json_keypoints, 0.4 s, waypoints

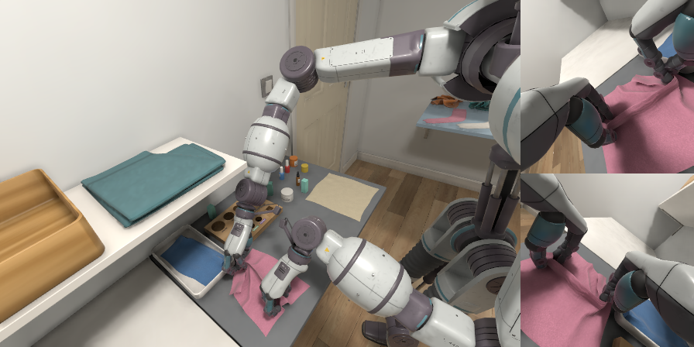R 615 166 43, 3 13 -99, 24 96 13, 0, tips 15 63 145, 29 48 149, 6 76 152. L 473 236 21, 0 0 -100, -52 -85 0, 25, tips 21 -28 154, 30 -72 155, 6 -75 155. Base. Camera 355 606 755, 28 -78 -57, -96 -27 -9
{"right": {"points": [611.9, 150.8, 161.7, 612.9, 156.5, 41.5, 617.7, 175.7, 44.1], "thumb": [14.6, 62.9, 145.4], "index": [29.0, 48.4, 149.0], "middle": [5.7, 75.7, 151.7]}, "left": {"points": [473.5, 236.4, 141.0, 461.7, 217.2, 21.0, 485.0, 255.4, 21.0], "thumb": [21.0, -28.5, 154.1], "index": [29.8, -72.0, 154.9], "middle": [6.0, -75.3, 154.5]}, "base": [0.0, 0.0, 0.000]}

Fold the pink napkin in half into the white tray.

{"right": {"points": [612.2, 151.2, 161.1, 613.2, 156.8, 40.9, 618.0, 176.0, 43.5], "thumb": [24.7, 78.4, 137.8], "index": [28.1, 36.4, 141.9], "middle": [6.2, 71.6, 150.1]}, "left": {"points": [473.8, 237.1, 138.6, 467.6, 227.5, 18.5, 480.2, 248.0, 18.7], "thumb": [21.0, -41.4, 153.4], "index": [29.8, -61.9, 154.2], "middle": [6.0, -67.1, 154.6]}}
